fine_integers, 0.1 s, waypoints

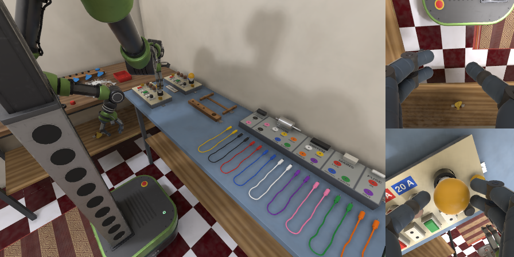R 458 272 895, -8 -20 -98, -34 -91 22, 49, tips 0 -33 145, 12 33 146, -12 33 146. L 105 220 739, 0 0 -100, -99 12 0, 40, tips 0 29 145, 12 -28 147, -12 -28 146. Base. Camera -30 -647 1413, 48 58 -65, 77 -64 0
45780,27181,89498,28788,-5234,-658,4927,0,-3325,14474,1151,3323,14631,-1151,3301,14619,10459,22032,73903,-20837,23508,11,4014,0,2920,14526,1151,-2772,14675,-1151,-2836,14642,0,0,0

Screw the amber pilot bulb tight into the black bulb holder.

45590,27178,89464,29117,2389,163,4989,0,-3353,14478,1151,3359,14636,-1151,3336,14623,10468,22037,73884,-20854,23545,-12,4023,0,2943,14513,1152,-2754,14677,-1151,-2838,14635,10,10,0
